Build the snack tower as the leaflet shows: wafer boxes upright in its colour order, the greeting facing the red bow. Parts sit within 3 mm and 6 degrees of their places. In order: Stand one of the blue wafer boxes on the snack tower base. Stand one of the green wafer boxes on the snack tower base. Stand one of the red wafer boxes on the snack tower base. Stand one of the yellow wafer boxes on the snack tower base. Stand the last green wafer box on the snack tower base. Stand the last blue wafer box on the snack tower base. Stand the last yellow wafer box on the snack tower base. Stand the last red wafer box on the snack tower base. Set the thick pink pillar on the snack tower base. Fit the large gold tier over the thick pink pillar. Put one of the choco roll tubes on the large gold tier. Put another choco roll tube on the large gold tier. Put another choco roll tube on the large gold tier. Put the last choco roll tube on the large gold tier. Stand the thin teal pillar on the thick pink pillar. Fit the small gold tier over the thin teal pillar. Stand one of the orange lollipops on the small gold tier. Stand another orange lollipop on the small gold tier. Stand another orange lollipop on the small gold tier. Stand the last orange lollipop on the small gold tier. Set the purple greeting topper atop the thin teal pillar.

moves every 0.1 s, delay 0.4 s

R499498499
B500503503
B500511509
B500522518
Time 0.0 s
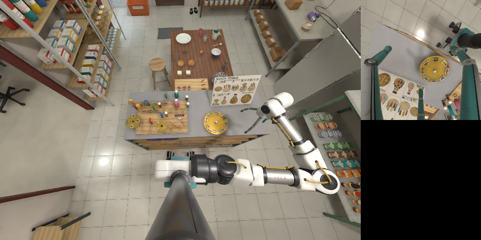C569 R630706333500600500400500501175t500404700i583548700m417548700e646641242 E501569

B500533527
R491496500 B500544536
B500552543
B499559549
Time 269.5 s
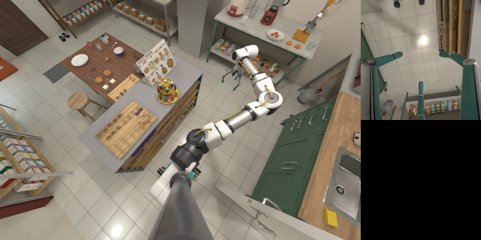C568 R606706420499600500476500597115t500436699i556532700m445532699e604626326 E450568

hold
hold
hold
hold
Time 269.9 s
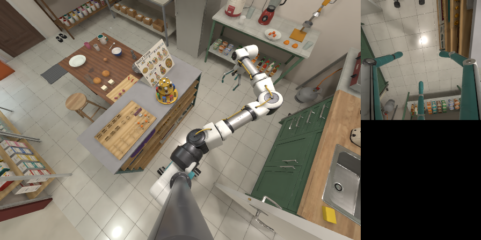C568 R607705421499600500475500597115t500436699i556532700m445532699e607626326 E450568

hold
R491495496500499500500t500502500i499499500m501499500
R481492493501497500500t500508500i494496500m506496500
R464493487502494500500t500512500i490494500m510494500
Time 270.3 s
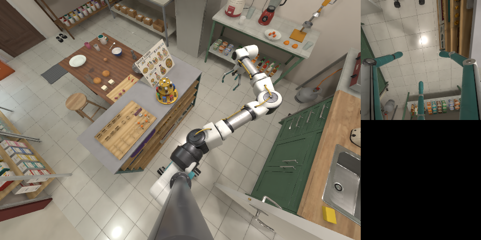C568 R608706421499600500476500597115t500436699i556532700m445532699e606626328 E450568

R450498482503492501500t500512500i490494500m510494500
R440504479503491501500t500512500i489494500m510494500
R435507478503490501500t500512500i489494500m510494500
R434509478503490501500t500512500i489494500m510494500
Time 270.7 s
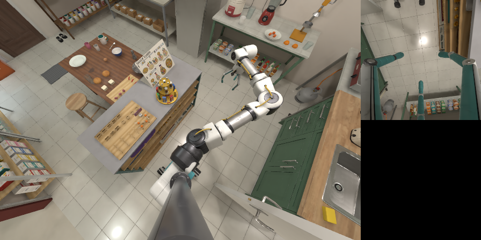C568 R604705420499600500474499596105t500442699i552530700m449530699e606626327 E450568

R434509478503489501500t500512500i490494500m510494500
R434509478503489502500t500512500i490494500m510494500
R434509478502489501500t500512500i489494500m510494500e499506507
R434509478502490501500t500505500i490494500m510494500e498507510
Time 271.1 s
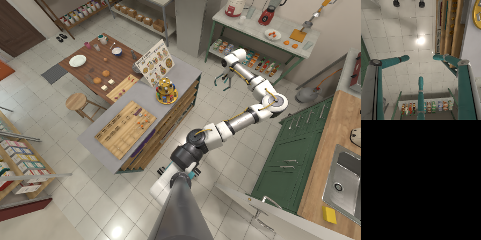C568 R588706415499600504465496594077t500456699i540523700m460523699e608623322 E450568

R434509478503490501500t500505500i495497500m504498500e497508513
R434509478503490501500t500501500i499500500e495508516
R434509477503489501500t500506499i495497499m505497499
R435510478503489501500t500501500i499499500m502499500
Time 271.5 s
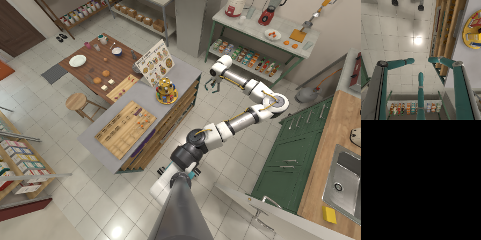C568 R563710407498600507452493587042t500474699i524514700m475514699e609623321 E450568

R434510478503489501500t500503499i496498499m504498499
R434510478503490501500t500498500i501501500m499500500
R434509478503490500500
R435509478504490500500t500498501
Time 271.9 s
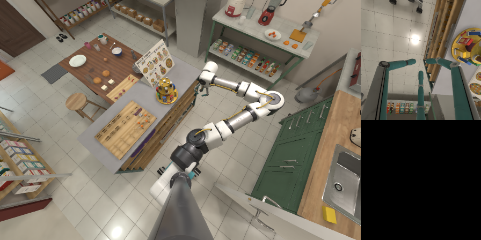C568 R544713401496599510443490582034t500477699i520512699m479512699e607625326 E450568

R435509478504489500500e476526540
R435509477504489500500e472532542
R434509477503490500500
R434509477503490500500
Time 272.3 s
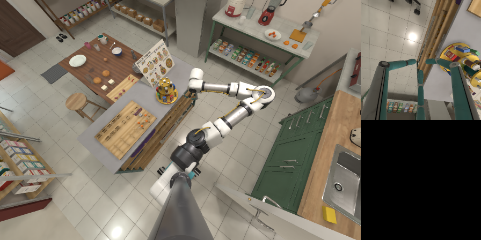C568 R519717394495599514433487573032t500477699i519511699m480511699e602629336 E450568

R434509478504490500500
R435509477504489500500
R435509477504489499500
R435509477504490499500
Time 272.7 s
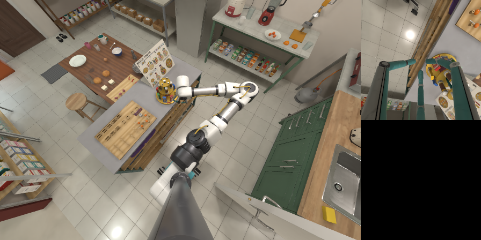C568 R498720387493598517424484563032t500477700i519511699m480511699e593640351 E450568

R435509477504490499500
R435509477504490499500
R436509477504490499500
R436509477504490499500e431530512
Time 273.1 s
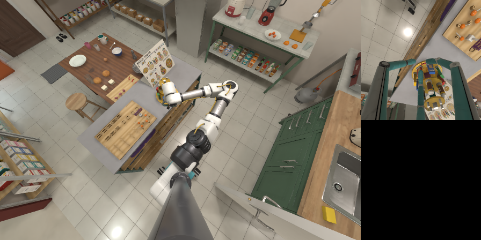C568 R476724380492598520417482553032t500477700i519511699m480511699e575655366 E450568

R435509477505490499500
R435509477505490499500
R435509477505490499500
R436509477504490499500
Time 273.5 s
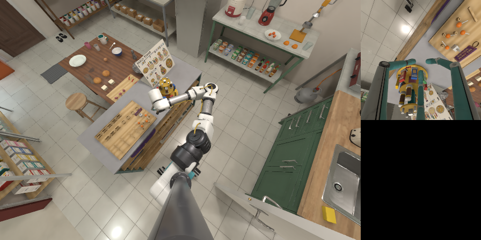C568 R454727373491597523411482542032t500477700i519511699m480511699e551671374 E450568

R436510477504490499500e437506494
R437515477504490499500e441498493
R439520479504490499500e444499490
R446531481504491499500e453508486
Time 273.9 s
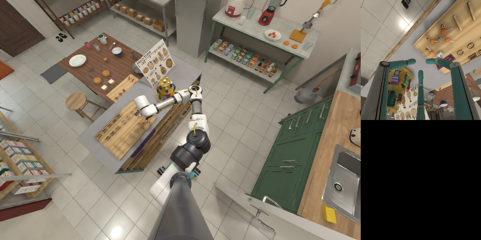C568 R433730366490596527407482530032t500477700i519511699m480511699e527679376 E450568

R454541483504492499500e462516483
R468551487
R480555492502497500500
R491550496
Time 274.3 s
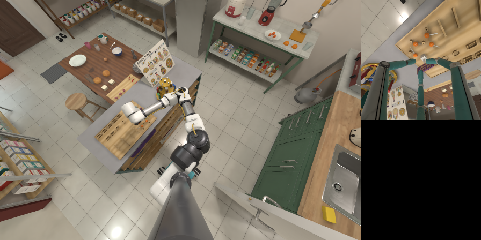C568 R414735360489595529404482520032t500477700i519511699m480511699e505681373 E450568

R497540498
R500524498500499501500
hold
hold
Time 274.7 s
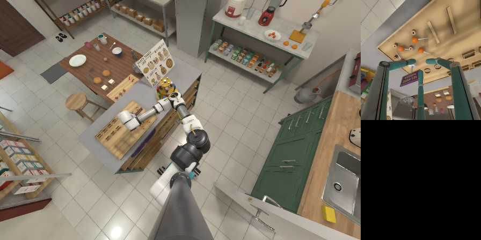C568 R401754356489594532402484513032t500477700i519511699m480511699e494687368 E450568

hold
hold
hold
hold
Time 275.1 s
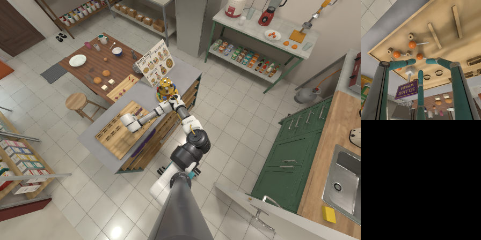C568 R401762356488594532402483512032t500477700i519511699m480511699e495692366 E450568

R502499498
hold
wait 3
R501505499
R502512499
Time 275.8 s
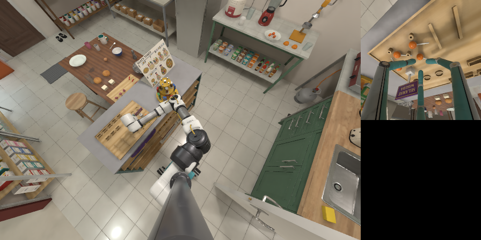C568 R401762356488594532402483512032t500477700i519511699m480511699e495692366 E450568

R502518499
R501519499
R500518498
R500516498e502504499
R500511498
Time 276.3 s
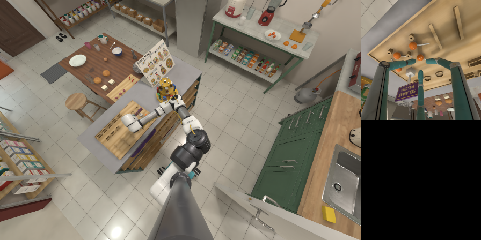C568 R401764356488594532402483512032t500477700i519511699m480511699e495693365 E450568

hold
hold
Rt500503500i499499501m501500501
Rt500505500i497498501m503498501
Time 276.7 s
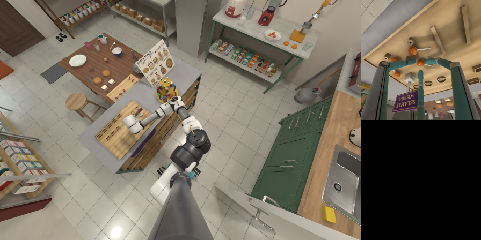C568 R402770356488594532402483512032t500477700i519511699m480511699e496695364 E450568

Rt500505500i496498500m504498500
Rt500505500i495497500m505497500
Rt500505500i495497500m505497500
Rt500505500i495497500m505498500
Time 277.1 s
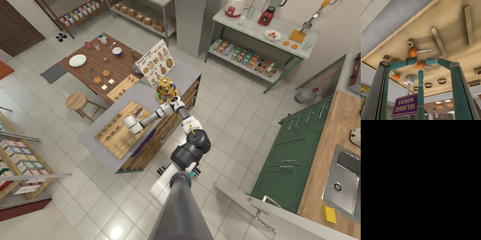C568 R401771356488594532402483512031t500479700i519511700m481511700e496695364 E450568

Rt500502499i498499499m503499499
Rt500506498i493496497m508496497
Rt500510496i487493494m513492494
Rt500511496i485491494m515491494
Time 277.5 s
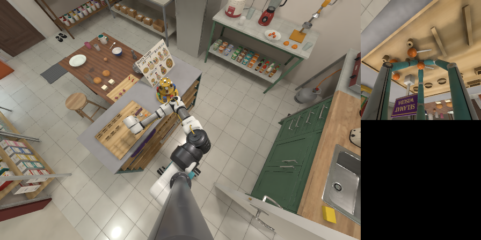C568 R401772356488594532402483512020t500484700i514508700m485508700e496695364 E450568

hold
Ri486492495
hold
hold
R501486499
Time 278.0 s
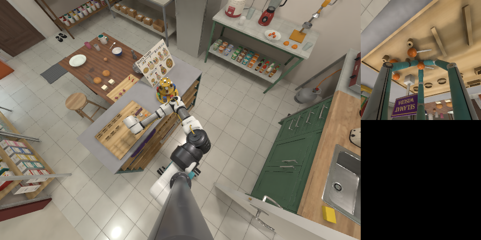C568 R401772356488594532402483512017t500486699i513508699m486508699e496695364 E450568

R501472500
R502454502501498499500
R505443505502497498500
R510436511504495497500e504468516
R514435516506493495500
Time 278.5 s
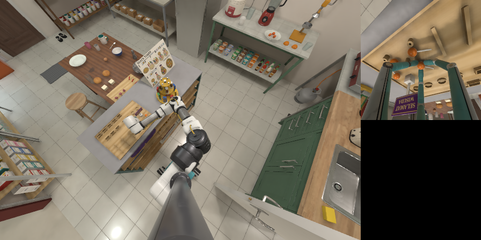C568 R402770356487594532402483512017t500486699i513508699m486508699e496695364 E450568

R519438522508490493500
R523442528510488491500
R527448532511486489500
R530453536512485488500
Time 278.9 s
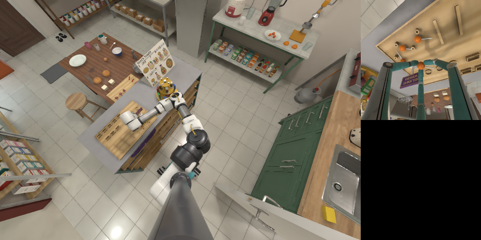C568 R404751359488593534401484507017t500486699i513508699m486508699e497688368 E450568

R531460537513484487500e525467514
R531465538513484486500e527460514
R531471538513484486500e528461512
R532475538512485485500
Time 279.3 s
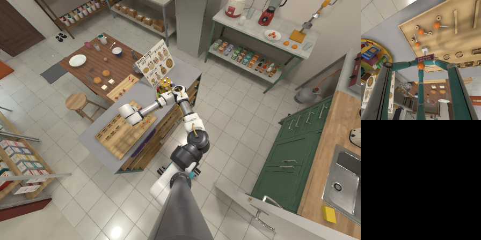C568 R412732369491590543401494492017t500486699i513508699m486508699e500676374 E450568

R532479538512486485500
R532480538512486484500
R531482538512486483500i485493495m514491494
R531483538511486483500
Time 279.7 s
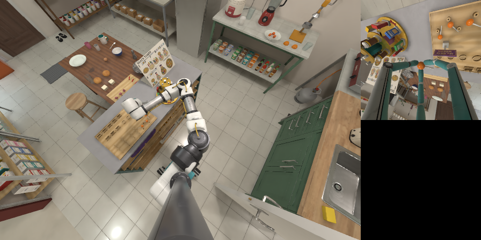C568 R422721383495584555404512473017t500486699i513508699m486508699e509664378 E450568

R531484538511487483500
R532485538511488483500e532488501
R532485538511488482500
R532485538511488482500
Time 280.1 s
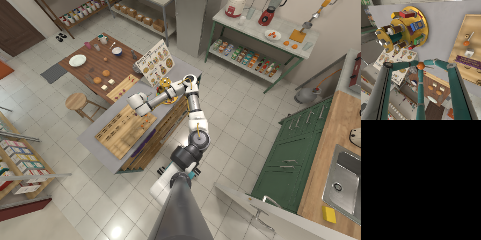C568 R433714397500576565414533461017t500486699i513508699m486508699e518658380 E450568

R532486539511489481500
R532486539511489481500
R531487539510490480500
R531487539510490480500
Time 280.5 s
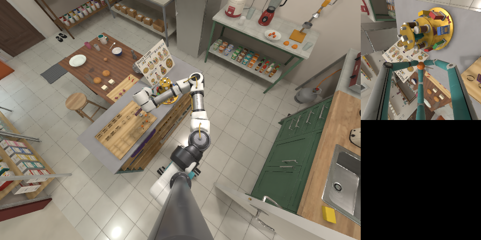C568 R444709411504567574429555455017t500486699i512508699m486508699e527654380 E450568

R532488538510491480500
R532490538510491480500
R532492538510492480500
R529495536509492480500
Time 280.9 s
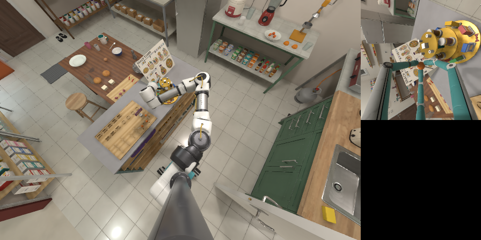C568 R454704426508556582450574454017t500486699i512508699m486508699e537652380 E450568

R524503529507494484500
R516509519505496489500t500509497i487492494m516492494
R509508509503498494500
R504504503
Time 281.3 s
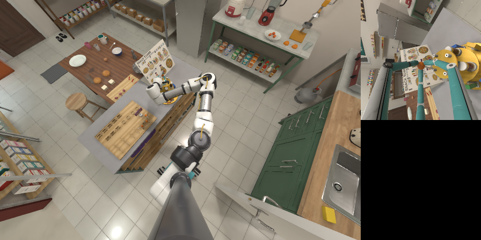C568 R464701438510546588470586459017t500486699i512508699m486508699e545652378 E450568

hold
hold
hold
R501502497
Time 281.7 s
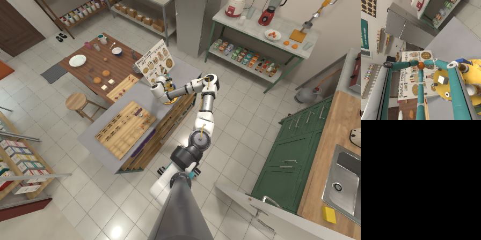C568 R470702447512538592487592463017t500486699i513508699m486508699e550653377 E450568

R501505496499500501500
R501507496
R501506497
R500505498
R500504499
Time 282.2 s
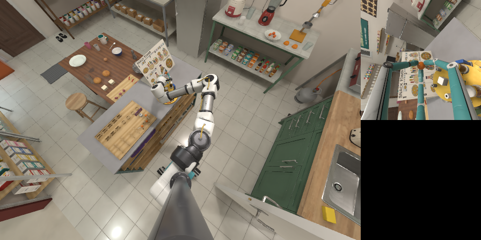C568 R471703447512538592487592464017t500486699i513508699m486508699e550654377 E450568

hold
hold
R500499498
hold
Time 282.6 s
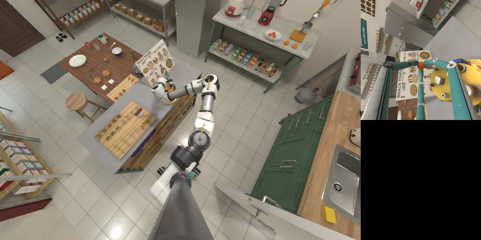C568 R471706446512539591486592463017t500486699i513508699m486508699e550654377 E450568

hold
R501502498499500500500
R501505499498500501500
R502507499497500501500
R502506499497500502500
hold
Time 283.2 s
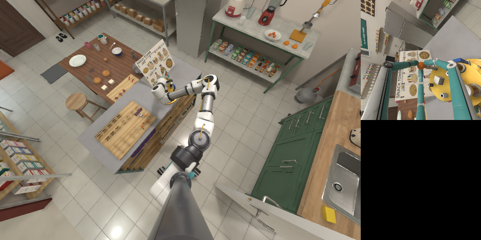C568 R471707447512539591486592463017t500486699i513508699m486508699e550655377 E450568

hold
hold
R500499499
hold
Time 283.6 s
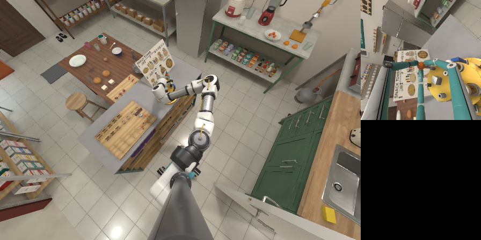C568 R471709447511542590485591460017t500486699i513508699m486508699e550655377 E450568

hold
Rt500505499i492496498m509495497
Rt500501500i499500500m501500500
Rt500499500i501500500m499500500
Rt500499500i501501500m499501500
Rt500498500i501501500m499501500
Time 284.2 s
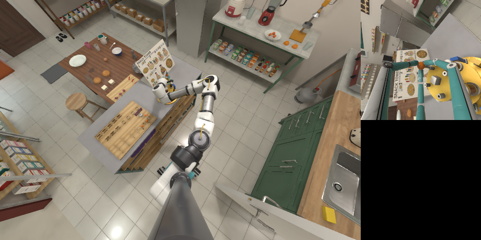C568 R471710447511543590485590459017t500486699i513508699m486508699e551655376 E450568

Rt500497500i502501500m498501500
hold
Rt500498500i502501500
Rt500498500
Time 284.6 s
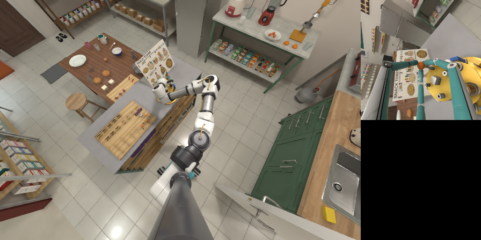C568 R471710447511543590485590459021t500484699i515509700m484509700e551655377 E450568

Ri501500500
Ri501500500
Rt500499500
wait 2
R499493487
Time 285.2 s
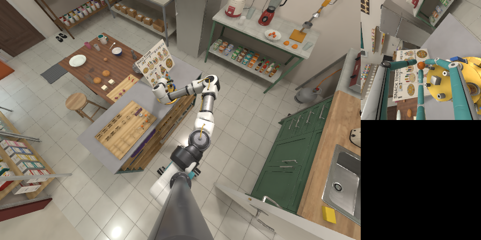C568 R471710447511543590485590459028t500479699i518510700m482510700e551655377 E450568

R496488477499500500500t500498500i502501500m498501500
R490487467496501504500
R485490464492503508500e494494502
R479498463488505511500e490492503
R476506462485506513500
R474512461483507514500
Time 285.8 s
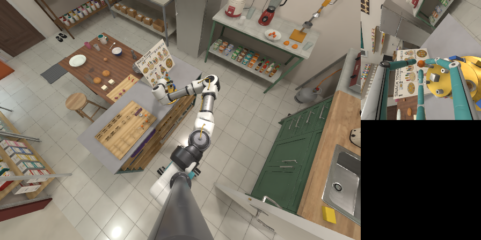C568 R471708443511543590485590459031t500478699i519511700m481511700e551655376 E450568

R473514460483508514500
R474515461483508514500
R474515461483509513500
R474515461482509513500
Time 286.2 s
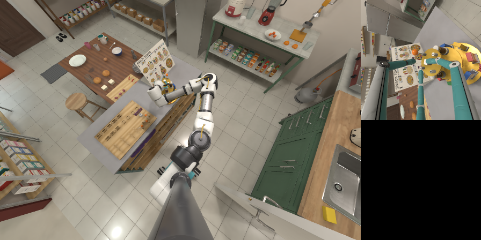C568 R465708432509554584473582450033t500477699i520511700m481511700e547652378 E450568

R474515461482510512500
R474516461482510512500e485500502
R474516462482510511500
R474516462482511511500
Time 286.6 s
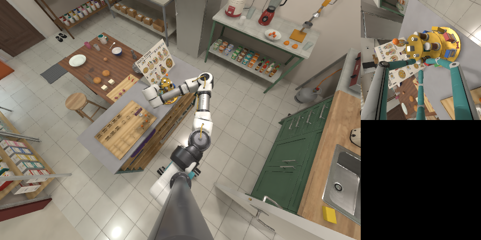C568 R455715417506572569454563438033t500477699i520511700m481511700e541653379 E450568

R474516462482511510500
R474517462482512510500
R475517462482512509500
R475517462481512508500
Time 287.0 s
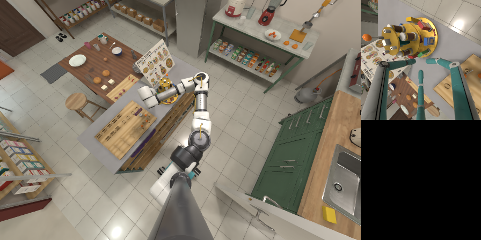C568 R446722403502586552439542433033t500477699i520511700m481511700e535653380 E450568

R475517463481512508500
R474517462481512507500e488506500
R474517462481512506500
R474517462481513505500
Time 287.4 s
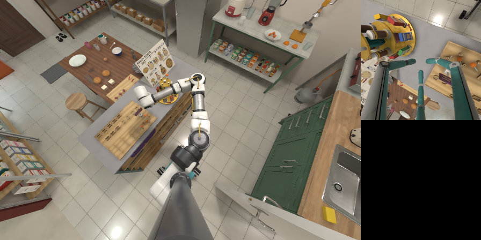C568 R437729389498594533426521436033t500477699i520511700m481511700e529655380 E450568

R474518463481513505500
R474519463481513504500
R475520463481513504500
R474522463481513503500
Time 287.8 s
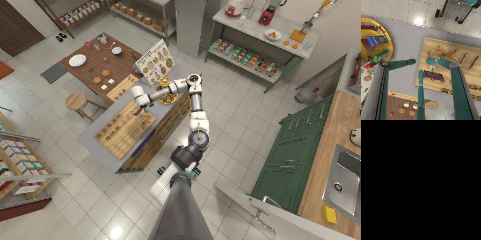C568 R428735376494599512417502445033t500477699i520511700m481511700e524657380 E450568

R475526463481512503500
R476534465482511502500
R479540469484510501500e488524493
R486540478488507501500
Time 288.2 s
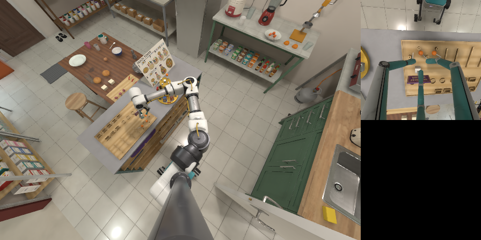C568 R419742362490599491409487460033t500477699i520511700m481511700e518662379 E450568

R492534487493504501500
R497522494
R500510497
hold
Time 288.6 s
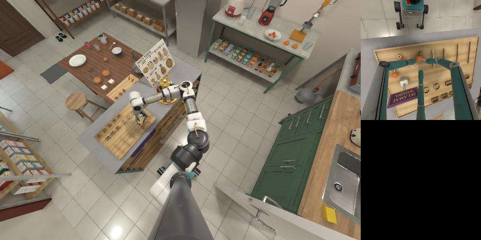C568 R411754350487595473405479475033t500477699i520511700m481511700e512670377 E450568

hold
hold
hold
R500506499
